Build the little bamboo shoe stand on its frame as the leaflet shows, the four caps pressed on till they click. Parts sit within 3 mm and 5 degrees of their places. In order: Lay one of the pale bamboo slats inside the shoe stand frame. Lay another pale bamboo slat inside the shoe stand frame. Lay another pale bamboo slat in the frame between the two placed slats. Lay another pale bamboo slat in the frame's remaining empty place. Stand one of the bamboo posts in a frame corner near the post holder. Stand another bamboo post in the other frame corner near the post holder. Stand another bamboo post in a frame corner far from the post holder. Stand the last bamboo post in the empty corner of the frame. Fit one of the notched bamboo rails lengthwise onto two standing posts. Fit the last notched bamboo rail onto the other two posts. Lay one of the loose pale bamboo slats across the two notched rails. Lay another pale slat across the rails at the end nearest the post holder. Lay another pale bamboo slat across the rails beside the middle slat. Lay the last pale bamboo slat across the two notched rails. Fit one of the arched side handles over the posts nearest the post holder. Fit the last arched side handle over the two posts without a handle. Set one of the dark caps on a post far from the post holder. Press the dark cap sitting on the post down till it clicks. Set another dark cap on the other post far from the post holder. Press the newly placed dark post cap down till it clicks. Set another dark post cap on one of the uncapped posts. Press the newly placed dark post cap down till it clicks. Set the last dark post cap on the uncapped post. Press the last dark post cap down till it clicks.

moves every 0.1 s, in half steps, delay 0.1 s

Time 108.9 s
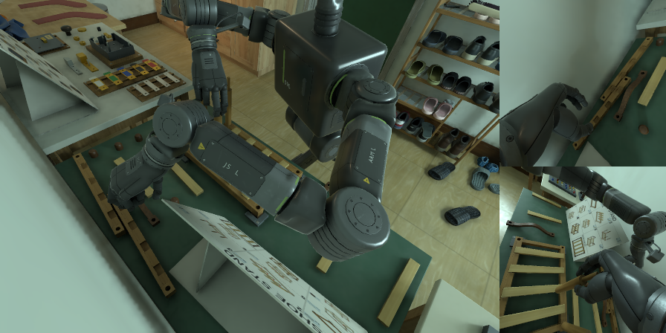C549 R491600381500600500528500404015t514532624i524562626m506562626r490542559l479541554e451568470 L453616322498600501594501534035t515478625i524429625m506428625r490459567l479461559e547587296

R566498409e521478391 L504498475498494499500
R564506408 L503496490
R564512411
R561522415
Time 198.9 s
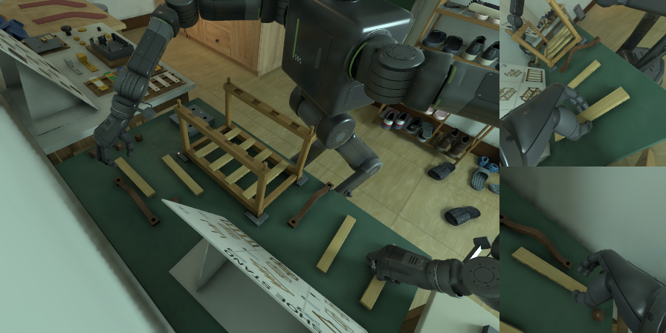C549 R414647380500600500432500427036t515521624i524572625m506572625r490540566l479539560e456568467 L593651302500600500572500431022t515473624i523436626m507436625r490458556l478458551e649558328

L474434520497500497500
L456424529497500497500
L442420540497500497500
L434422547495500496500
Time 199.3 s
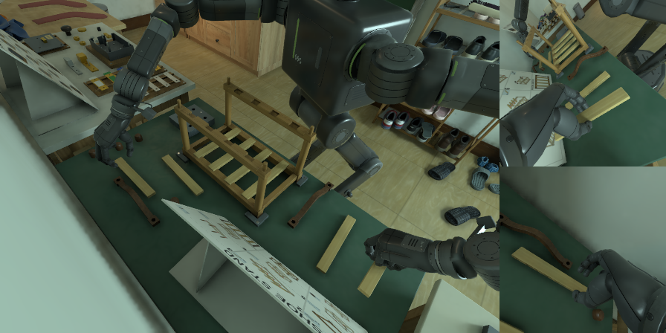C549 R414647380500600500432500427036t515521624i524572625m506572625r490540566l479539560e456568467 L585637307502600498572497431022t515473624i523436626m507436625r490457556l478458551e651552332

L431424550495500496500
L427428552497500497500
L426432553497500497500
L422432555497500497500
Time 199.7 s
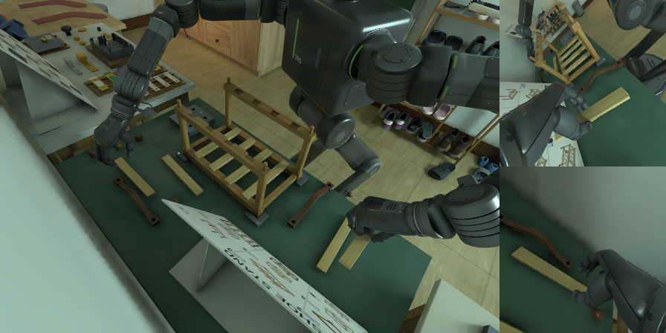C549 R414647380500600500432500427036t515521624i524572625m506572625r490540566l479539560e456568466 L571623317504600494572493431022t515473624i523436626m507436625r490457556l478458551e649548331

L422436558497500497500
L424440559497500497500
L423442561497500497500
L421442562495498496500
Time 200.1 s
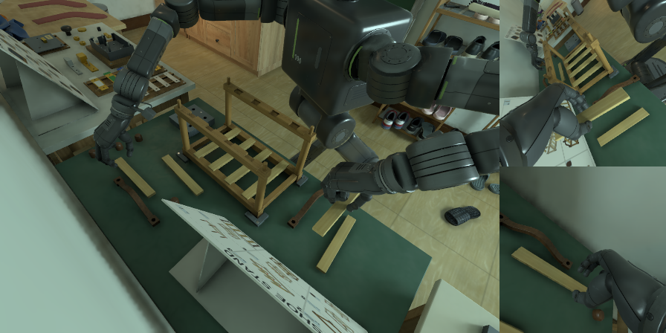C549 R414647380500600500432500427036t515521624i524572625m506572625r490540566l479539560e456568466 L555611329507599491571489431022t515473624i523436626m507436625r490457556l478458551e642547322

L421444562495498496500e426536420
L420446567497500497500e404554409
L422450568497500497500
L422452571
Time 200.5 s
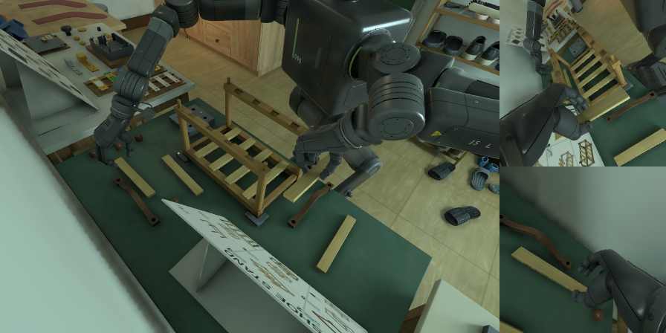C549 R414647380500600500432500427036t515521624i524572625m506572625r490540566l479539560e456568466 L540600341509599488571485431022t515473624i523436626m507436625r490457556l478458551e623557304

L422458574498498496500e307586427
L422462578495498496500e290570448
L421470585495500496500
L426478589495500496500
